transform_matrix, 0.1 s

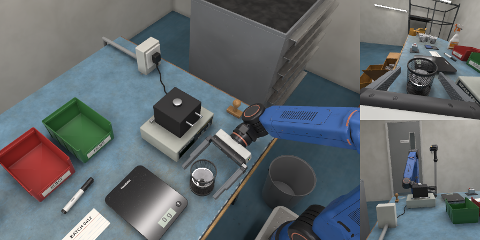R 650 111 54, 15 94 -31, 99 -16 0, 128. Camera 436 483 893, 39 -48 -78, -78 -63 0
matrix: 0.054 0.987 0.154 0.650 0.303 -0.163 0.939 0.111 0.951 -0.004 -0.308 0.054; gripper: 0.128

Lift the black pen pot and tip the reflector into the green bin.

matrix: 0.055 0.987 0.154 0.652 0.303 -0.163 0.939 0.117 0.952 -0.005 -0.308 0.044; gripper: 0.088
